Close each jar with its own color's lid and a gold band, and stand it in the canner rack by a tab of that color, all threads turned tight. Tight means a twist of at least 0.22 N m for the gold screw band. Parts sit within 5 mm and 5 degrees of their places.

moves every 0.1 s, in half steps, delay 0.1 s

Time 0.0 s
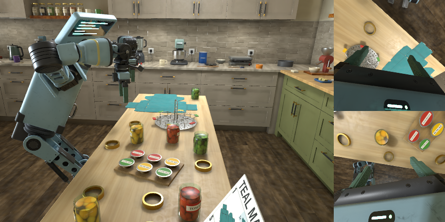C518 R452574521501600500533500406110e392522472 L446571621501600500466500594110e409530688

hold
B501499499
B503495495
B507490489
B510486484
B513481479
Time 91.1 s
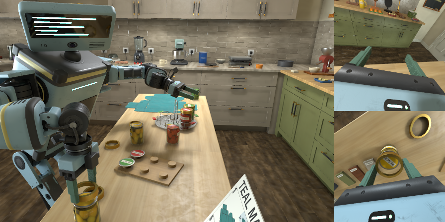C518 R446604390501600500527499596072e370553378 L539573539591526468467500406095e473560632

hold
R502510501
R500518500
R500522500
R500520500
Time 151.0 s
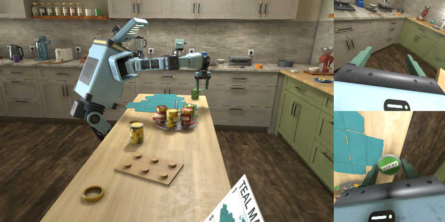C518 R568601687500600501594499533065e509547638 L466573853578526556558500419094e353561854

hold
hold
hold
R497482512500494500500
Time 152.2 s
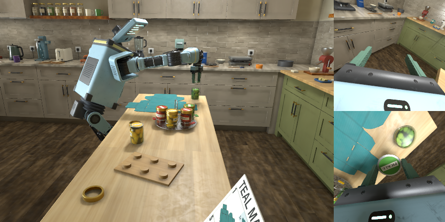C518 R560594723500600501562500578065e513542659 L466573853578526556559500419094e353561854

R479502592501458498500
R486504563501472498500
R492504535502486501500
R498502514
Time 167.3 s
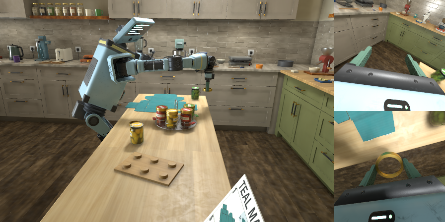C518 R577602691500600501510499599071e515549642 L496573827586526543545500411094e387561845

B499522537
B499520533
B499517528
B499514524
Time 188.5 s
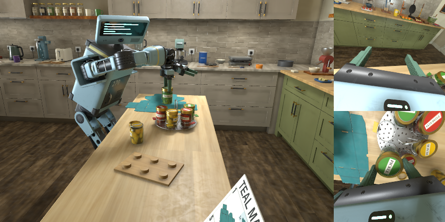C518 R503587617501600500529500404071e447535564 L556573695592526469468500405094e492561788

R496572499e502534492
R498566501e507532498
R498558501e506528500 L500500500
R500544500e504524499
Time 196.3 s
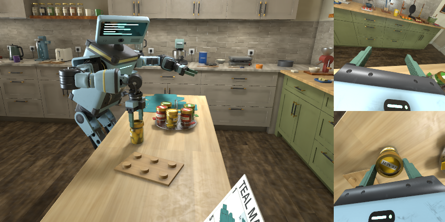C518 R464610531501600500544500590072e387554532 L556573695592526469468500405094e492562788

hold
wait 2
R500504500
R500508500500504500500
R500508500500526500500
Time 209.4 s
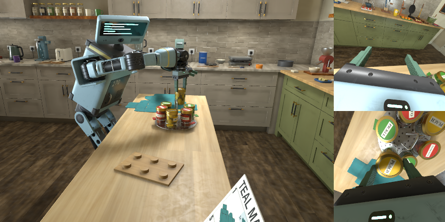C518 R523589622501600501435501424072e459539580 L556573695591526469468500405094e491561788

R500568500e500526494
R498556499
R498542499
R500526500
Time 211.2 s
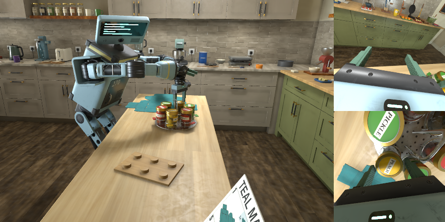C518 R523608622501600501435502424081e459548578 L556573695591526469468500405094e491562788

R499410502e497452510
R500412500e495452509
R500428500e497460512 L500500500
R500450500e501476511
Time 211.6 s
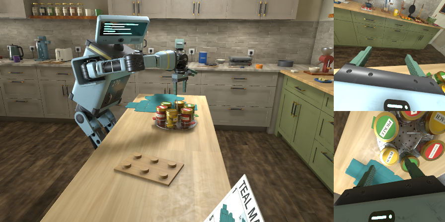C518 R523590622501600501435501424081e458539579 L556573695591526469468500405094e491561788

R502468501
R500488500
hold
R500500500
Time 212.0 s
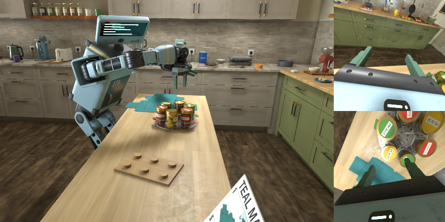C518 R523582622501600501435501424081e458535581 L556573695591526469468500405094e491562788

hold
hold
hold
hold
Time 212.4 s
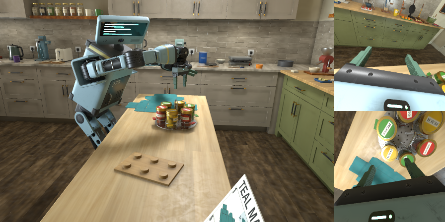C518 R523582622501600501435501424081e458535581 L556573695591526469468500405094e491562788

hold
hold
hold
hold
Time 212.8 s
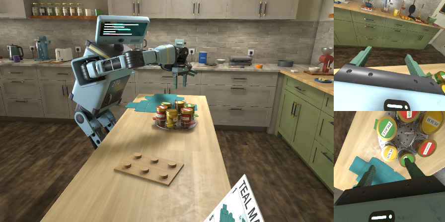C518 R523582622501600501435501424081e458535581 L556573695591526469468500405094e491562788

done
